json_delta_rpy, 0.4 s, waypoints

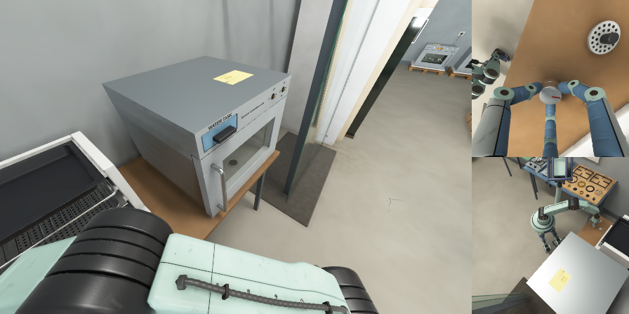R 278 519 18, 0 0 -100, 94 34 0, 29, tips 0 -23 145, 19 11 145, -20 12 145. Base. Head -32 44. Camera 51 167 672, 61 -38 -70, -53 -85 0

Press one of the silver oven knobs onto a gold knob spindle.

{"arm": {"position": {"x": 13.6, "y": -38.9, "z": 76.9}, "rotation": {"roll": 2.1, "pitch": -1.4, "yaw": 0.7}, "grip": 0.10, "thumb": {"thumb_x": 0.0, "thumb_y": 27.0, "thumb_z": -15.0}, "index": {"index_x": -32.9, "index_y": -18.2, "index_z": -23.0}, "middle": {"middle_x": 33.1, "middle_y": -19.9, "middle_z": -24.0}}, "base": {"forward": 0.0, "left": -0.2, "turn_left": 0.0}}
